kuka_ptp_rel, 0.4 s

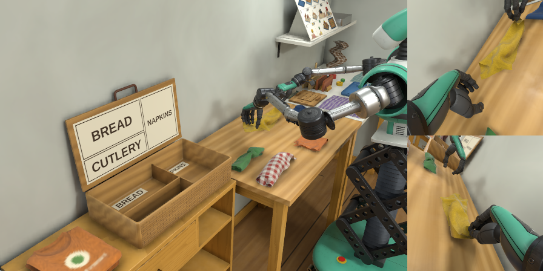R joints 66 45 -71 75 111 -36 -51, 619 -138 876, 19 26 -95, 53 78 32, 0, tips 16 43 124, 24 49 125, 4 50 127, -13 47 122, -28 49 109. L joints 64 49 -63 90 66 -55 7, 589 189 892, 0 0 -100, -86 50 0, 35, tips 15 -22 125, 21 -72 125, 4 -72 125, -12 -72 122, -28 -74 109. Torso joints 271. Base. Camera -218 1688 1712, 53 -71 -46, -80 -59 0

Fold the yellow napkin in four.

R: PTP_REL {A1 0.03, A2 0.02, A3 -0.04, A4 0.07, A5 -0.07, A6 0.05, A7 0.09}
L: PTP_REL {A1 -1.32, A2 -5.07, A3 -1.70, A4 1.09, A5 -9.29, A6 0.01, A7 10.35}
L: GRIP(35.4)
